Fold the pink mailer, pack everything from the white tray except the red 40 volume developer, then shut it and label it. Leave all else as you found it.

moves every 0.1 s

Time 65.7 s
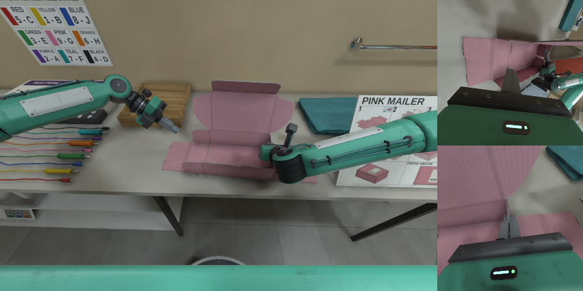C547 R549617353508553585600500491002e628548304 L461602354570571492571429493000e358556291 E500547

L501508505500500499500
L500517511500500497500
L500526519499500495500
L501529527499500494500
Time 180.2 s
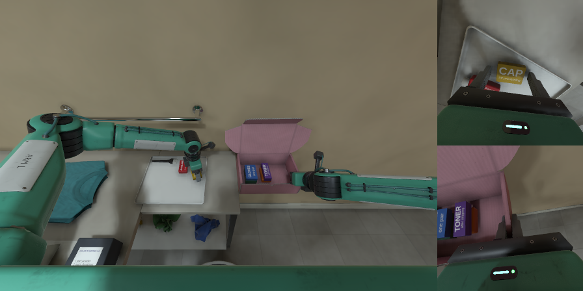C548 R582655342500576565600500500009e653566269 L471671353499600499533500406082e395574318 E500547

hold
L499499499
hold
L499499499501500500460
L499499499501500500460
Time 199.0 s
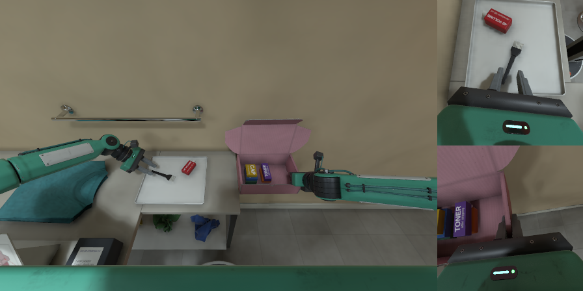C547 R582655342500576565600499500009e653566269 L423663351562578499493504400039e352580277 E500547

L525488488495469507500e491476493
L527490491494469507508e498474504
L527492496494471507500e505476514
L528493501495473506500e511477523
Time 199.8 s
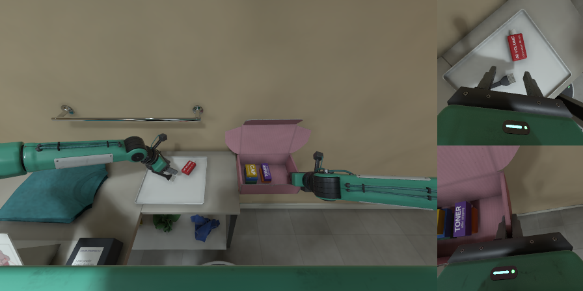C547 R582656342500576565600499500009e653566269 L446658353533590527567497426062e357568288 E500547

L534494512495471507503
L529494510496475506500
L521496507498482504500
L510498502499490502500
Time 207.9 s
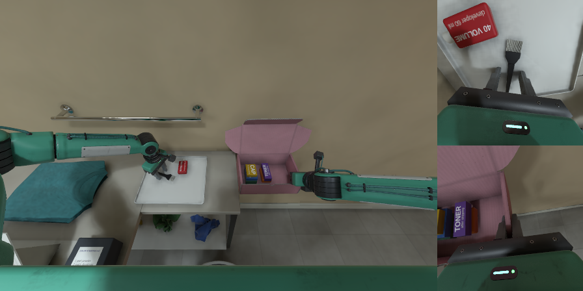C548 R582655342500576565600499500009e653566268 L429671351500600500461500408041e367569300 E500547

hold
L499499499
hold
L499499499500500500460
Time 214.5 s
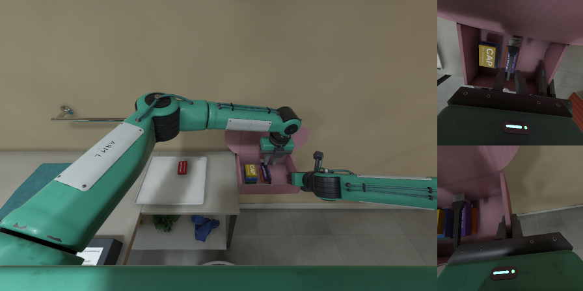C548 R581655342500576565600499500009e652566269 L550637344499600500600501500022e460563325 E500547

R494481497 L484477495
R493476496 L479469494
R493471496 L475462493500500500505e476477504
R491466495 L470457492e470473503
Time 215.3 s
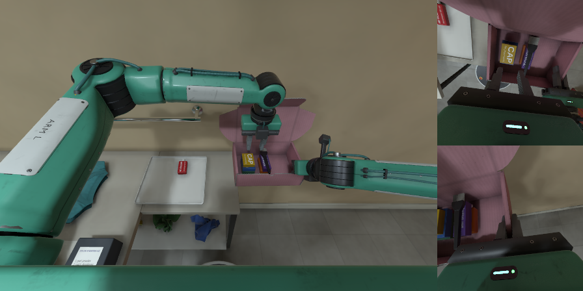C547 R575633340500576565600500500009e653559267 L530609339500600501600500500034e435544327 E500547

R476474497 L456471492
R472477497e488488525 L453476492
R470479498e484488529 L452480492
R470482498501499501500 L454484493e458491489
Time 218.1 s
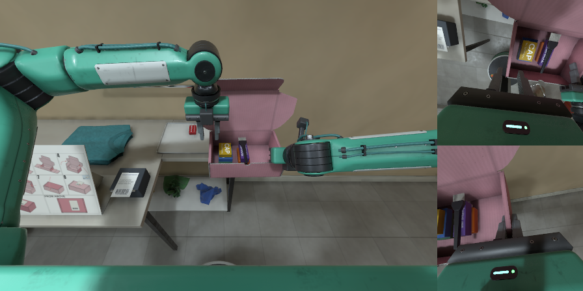C547 R552616340499575566600500501009e641552290 L491590334500600500600500500033e399537319 E500547

B474502500
B486501500
B494503500
B493510500
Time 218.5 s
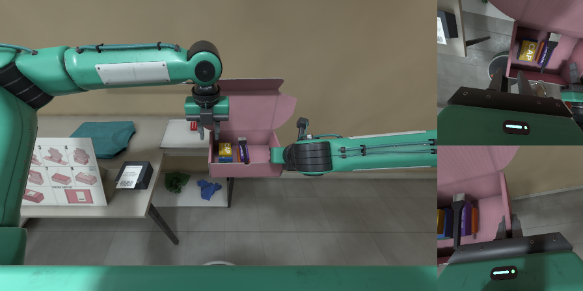C547 R552616340499575566600500501009e640552290 L491590334500600500600500500033e399537319 E500547

B487521500
B479533500
B473542500
B468549500
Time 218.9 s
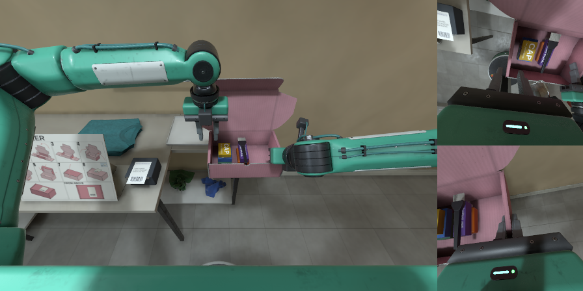C548 R551616338499575566600500501009e639551289 L490590333500600500600500500033e397536317 E500547

B466553500
B465554500
B466552501
B469548501
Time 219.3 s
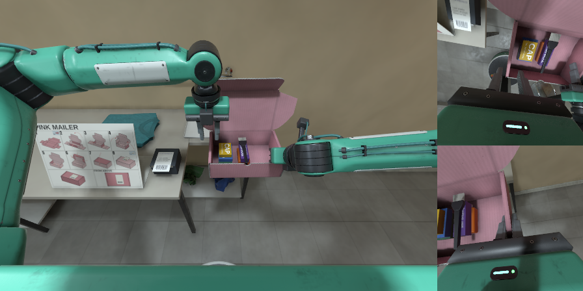C548 R552616339500575566600500500009e641551289 L491590333500600500600500500033e399536318 E500547

B473542500
B479533500
B485522500
B493511500
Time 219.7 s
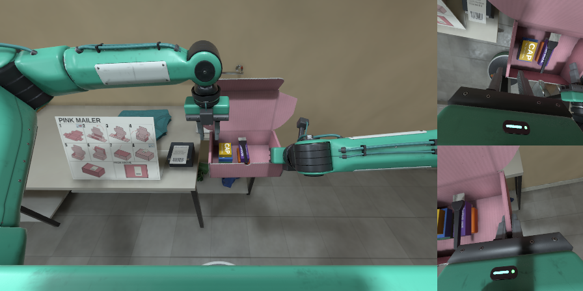C547 R552616340500575566600500500009e641552289 L492590334501600500600499500033e400537318 E500547

B498505500
B501506500
B500511500
B500517500
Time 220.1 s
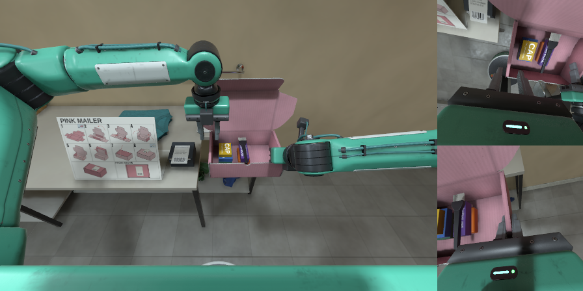C548 R551616339499576565600501500009e639551288 L491591333500600500600500500033e398536317 E500547

B500522500
B500527500
B500532500
B500538500
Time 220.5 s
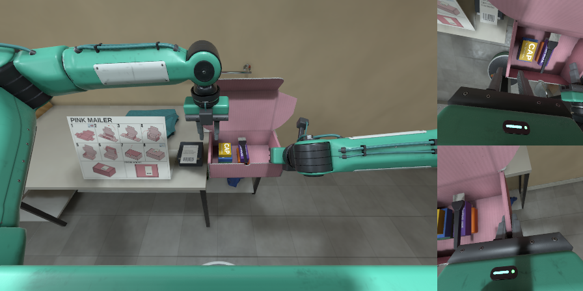C547 R551616339499575566600500501009e639551289 L491590333500600500600500500033e397536318 E500547

B500542500
B500546500
B500551500
B500555500
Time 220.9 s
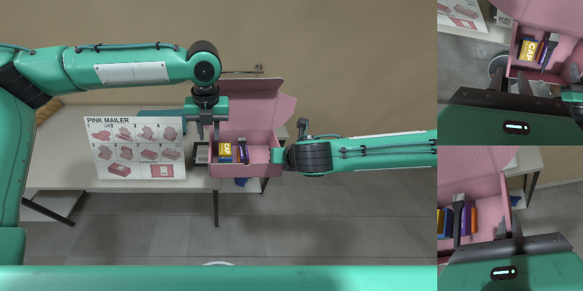C548 R551616339499575566600500500009e640551289 L491590333500600500600500500033e398536318 E500547

B500559500
B500562500
B500565500
B500568501
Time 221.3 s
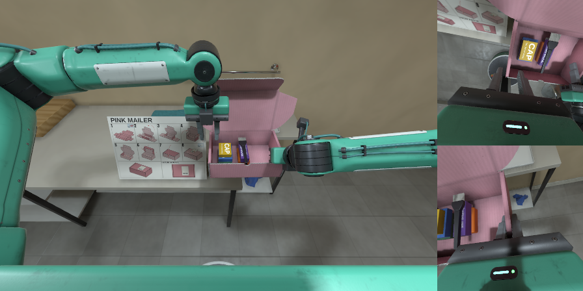C548 R552616339499575566600500500009e640551289 L491590333500600500600500500033e399536318 E500547

B500570501
B500573500
B500574500
B500575500
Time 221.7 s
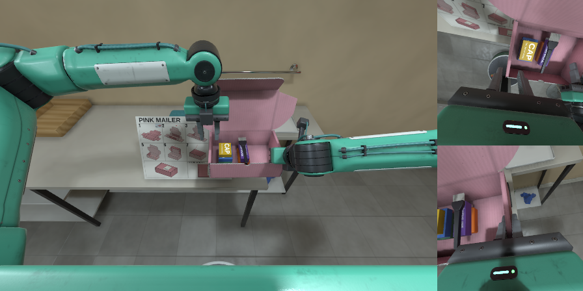C548 R552616339499575566600500500009e636551289 L491590333500600500600500500033e395536318 E500547

B500576500
B500577500
B500577500
B500577500
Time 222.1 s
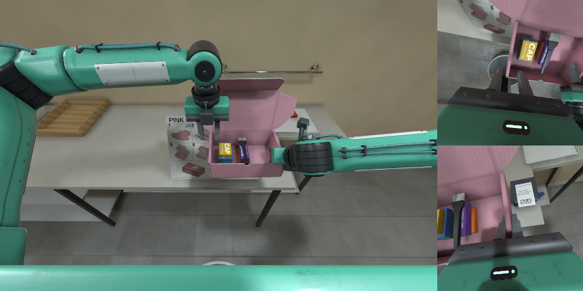C548 R552616339499575566600500500009e641551289 L491590333500600500600500500033e399536318 E500547

B500577500
B500576500
B500574500
B500572501
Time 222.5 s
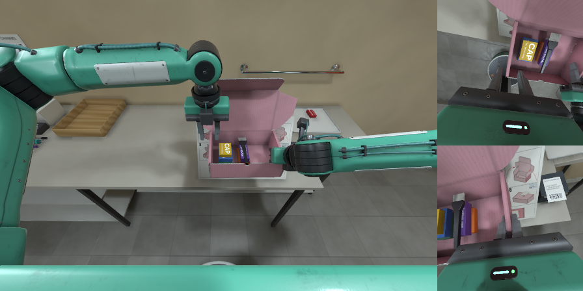C548 R552616339500575566600500500009e641551289 L491590333500600500600500500033e399536318 E500547

B500570501
B500568500
B500565500
B500562500
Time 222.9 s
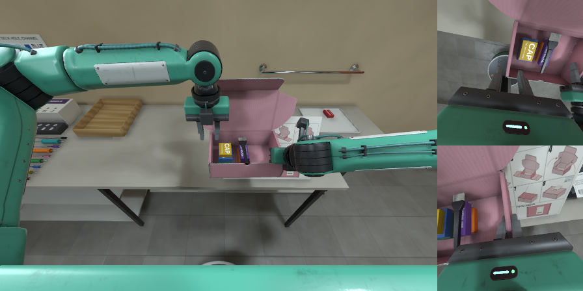C548 R552616339500575566600500500009e641551289 L491590333500600500600500500033e399536318 E500547

B500559500
B500555500
B500551500
B500546500
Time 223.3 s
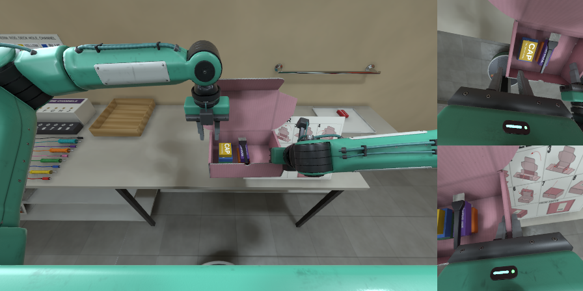C548 R552616339500575566600500500009e639551289 L492590333500600500600500500033e397536318 E500547

B500542500
B500537500
B500533500
B500528500
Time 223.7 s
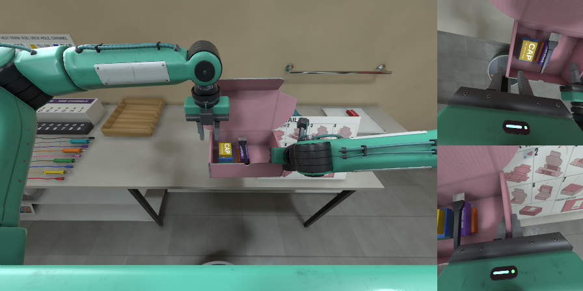C548 R552616339500575566600500500009e641551289 L492590333500600500600500500033e400536318 E500547

B500523500
B500517500
B500511500
B500506500
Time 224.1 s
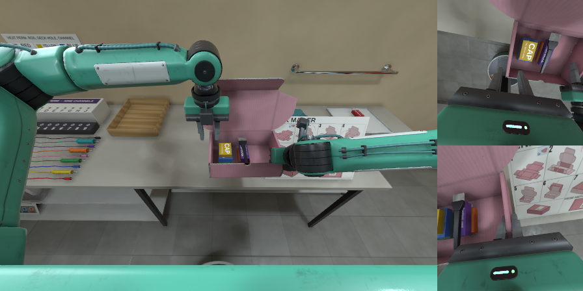C548 R552616339500575566600500500009e641551289 L492590333501600500600499500033e400536318 E500547

B501506500
B504515500
B507530500
B510544500
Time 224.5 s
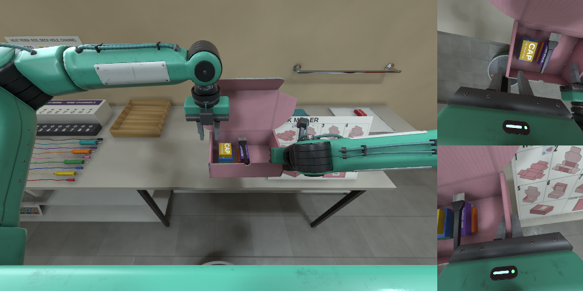C547 R551616339499575566600501501009e636551290 L491590333500600500600500500033e394536319 E500547

B512552500
B512553500
B511547500
B508536500
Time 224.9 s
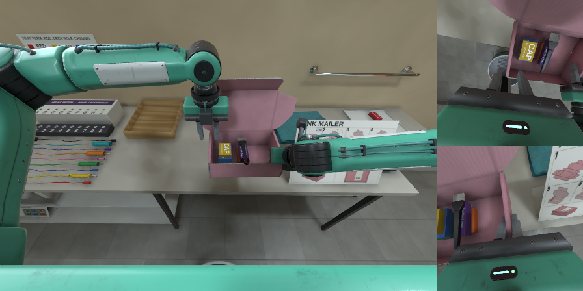C548 R552616339500576565600500500009e643551289 L492591333501600500600499500033e401536317 E500547

B505520500
hold
hold
hold
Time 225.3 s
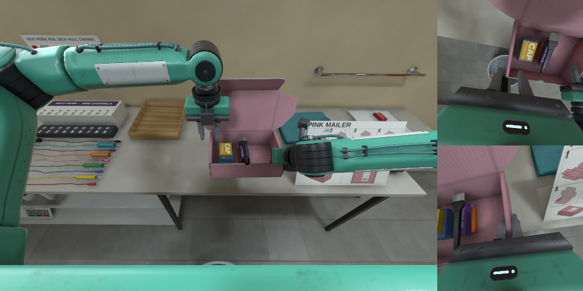C548 R552616339500575566600500500009e641551289 L492590333500600500600500500033e399536318 E500547

hold
hold
R497498499
R499502498e500503500 L499502498e501504500
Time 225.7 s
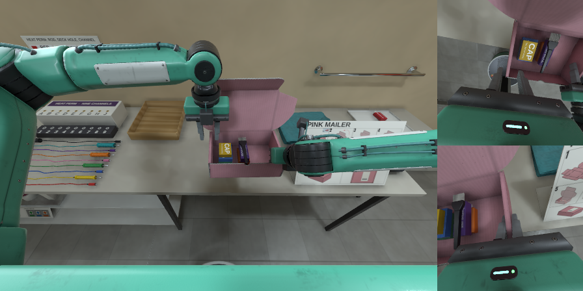C548 R552616339500576566600500500009e641551289 L491590333500600500600500500033e399536318 E500547

R501508498e500509500 L501508498e500511500
R500514499e500517500 L500515498e501518500
R499519499e500523500 L499521499e501523501
R498523499e500525501 L499525499e500524501
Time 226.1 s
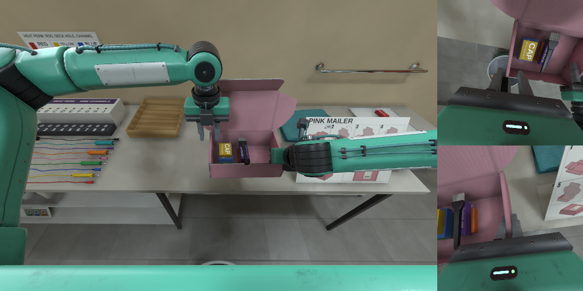C547 R552617339500576566600500500009e640552289 L491591333500600500600500500033e399537318 E500547

R499522499e500523501 L499523499e501521500
R499519499e500522500 L499520499e500521500
R499516498e500520500 L499517499e500520500
R499516498e500519500 L499516498e500519500
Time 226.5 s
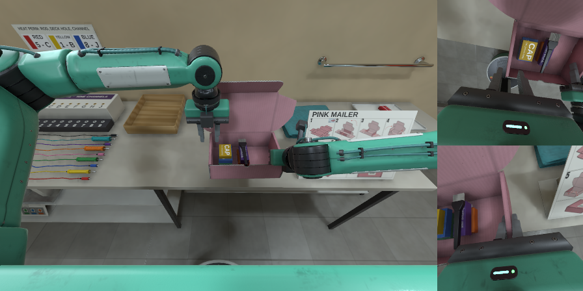C548 R552618339500575566600500500009e640553289 L491592333500600500600500500033e399538318 E500547

R499516499e500519500 L499516498e501519500
R499516499e500519499 L499517499e501520500
R499517499e500520499 L499518499e501521500
R499519499e500523500 L499520499e501522500
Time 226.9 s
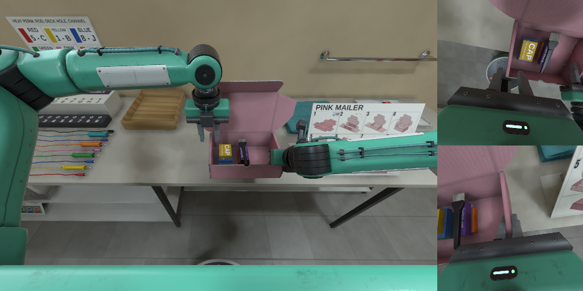C548 R552618339500575566600500500009e640552289 L491592333500600500600500500033e399537318 E500547

R499519499e500523500 L499520499e501522500
R499519499e500523500 L499521499e501522500
R499517498e501521499 L499519499e501521500
R499517498e501521499 L499518499e501521500
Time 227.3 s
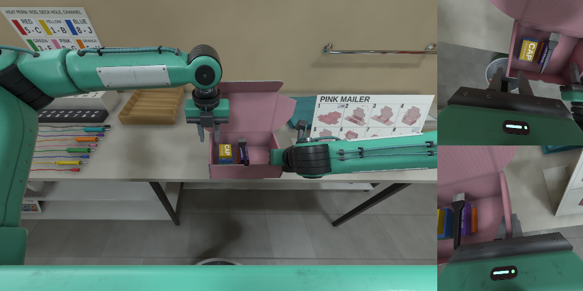C548 R552618339500576566600500500009e640553290 L491592333500600500600500500033e399538318 E500547

R499515499e501520499 L500516499e501520500
R499511499e501516499 L500511498e501517500
Re501508498 L499504499e501509500
hold
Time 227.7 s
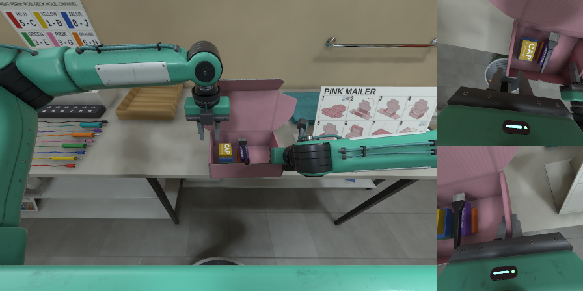C548 R552616339500575566600500500009e641551289 L491590333500600500600500500033e399537318 E500547

hold
hold
hold
R496499503 L494500503
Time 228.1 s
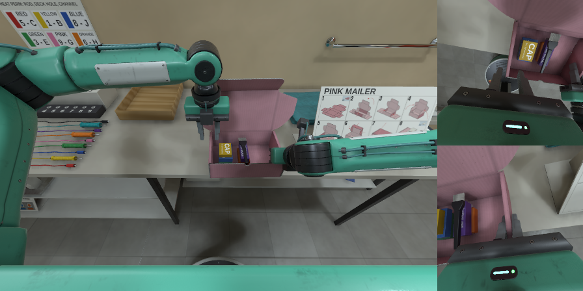C548 R552616339500575566600500500009e641551289 L491590333500600500600500500033e399537318 E500547

R491498507 L486499509
R483498513 L475498518
R477498519 L466496526
R472499524 L457496533
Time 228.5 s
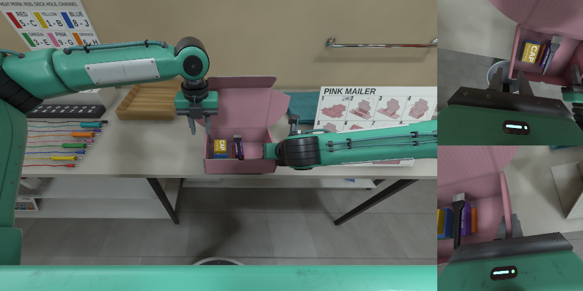C547 R547616343500576566600500500009e635551296 L484590339500600500600500500033e392538316 E500547

R469498527 L452496537e473504486
R468498528 L454496535
R468498528e467497526 L461495529
R471500525e470498522 L472496521
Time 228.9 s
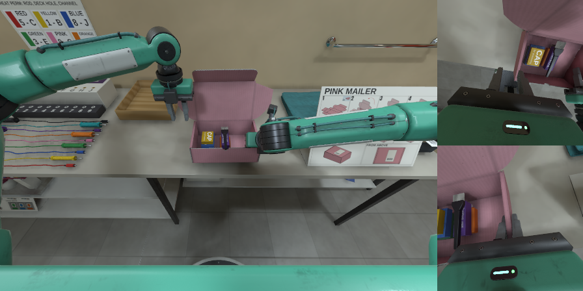C548 R533616357500576565600500500009e622550308 L464588355501600500600499500033e382540310 E500547

R475502522e473503518 L482497514
R481507516 L492499506
R487511511
R494514505
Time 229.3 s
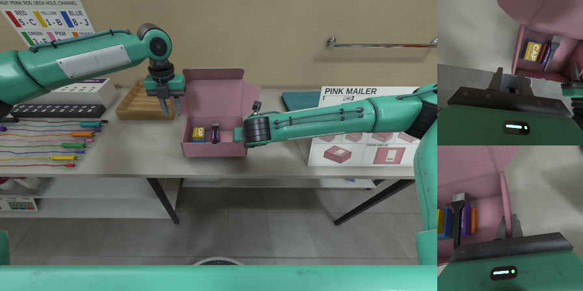C548 R525620364500576566600500500009e613552314 L459588359501600500600499500033e381540308 E500547

R498514501
R500511499
R500507499 L500499499
R500503499
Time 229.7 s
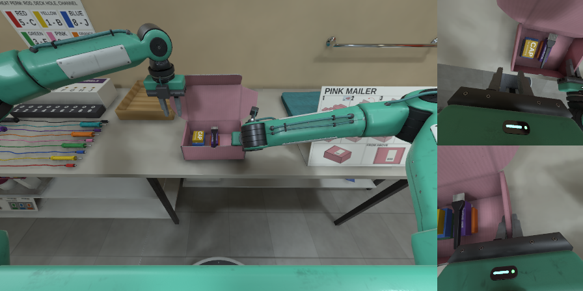C548 R524625365500575566600500500009e612555315 L459588359500600500600500500033e381540309 E500547

R500502498
hold
hold
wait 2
R500498499500500500500
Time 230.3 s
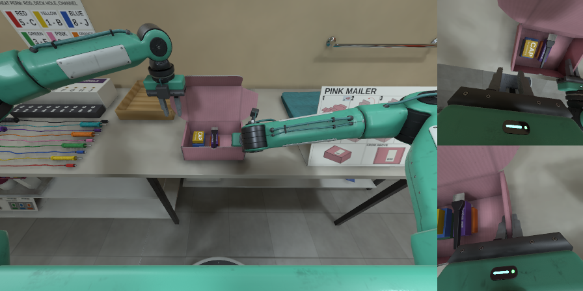C548 R524626365499575566600501500009e612556315 L459588359500600500600500500033e381540309 E500547

L501499498
hold
R500499499500500500500
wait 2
R500500499500500499515
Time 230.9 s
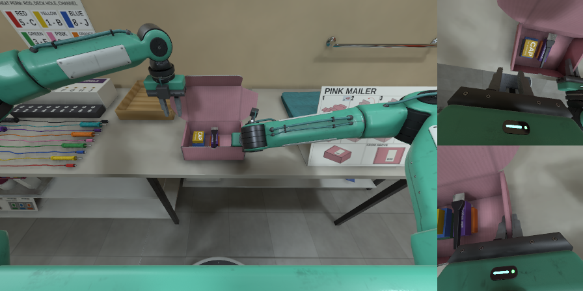C548 R524626365499575566600501500009e612556315 L459588359500600500600500500033e381540309 E500547

hold
R500499499
hold
R500496499499500500500 L497498499500501500500
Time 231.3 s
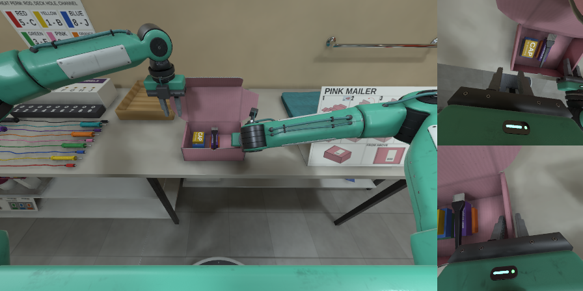C548 R524626365500575566600500500024e612556315 L459588359500600500600500500033e381540309 E500547

R500491498497500500500 L491495499501503499500
R500483496494500500500e500485499 L483491499501508497500
R501474494491499500500e501479497 L476487500501515495500
R504464494490497500500e508475492 L474486504502524492500
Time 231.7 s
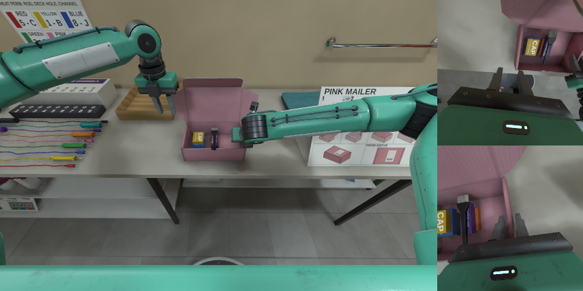C548 R524620364500580560600500501024e612551314 L453585359505600501599496488033e375541305 E500547

R509458494489495499500 L476487511502531490500
R514454496490489499503 L482487519502535489500
R520453498492481501500 L488489527503537488500
R525454500492473502500 L493491533503538488500e512509512
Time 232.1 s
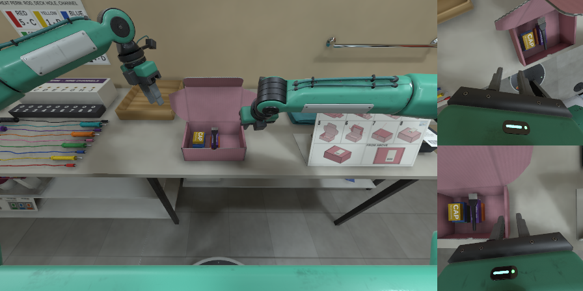C548 R529603363494587548599500513027e622541307 L446580365519598498584483449033e371546302 E500547

R526456501492466502500 L496492535503538488500e520506517
R523459506492462502500 L498493536504538488500
R520465513492460502500 L498495536504537488500
R515472524492460502504 L500498535503533489500
